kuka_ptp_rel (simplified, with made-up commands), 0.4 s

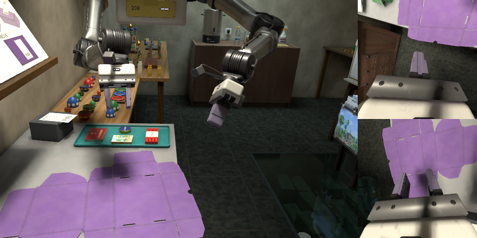R joints 43 -1 -30 73 11 -82 18, 678 -41 1066, 50 11 -86, 21 -98 0, 41. L joints 62 36 -75 70 72 -40 -54, 704 219 1038, 53 -37 -76, -84 -19 -50, 0. Torso joints 517. Base. Camera 1429 105 1340, -92 2 -38, 1 100 4

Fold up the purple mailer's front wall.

R: PTP_REL {A1 -0.09, A2 0.02, A3 -0.05, A4 -0.02, A5 -0.01, A6 0.11, A7 0.03}
L: PTP_REL {A1 -0.04, A2 -0.01, A3 -0.18, A4 -0.11, A5 0.08, A6 0.21, A7 -0.06}
SET_torso({t1 -35.0})
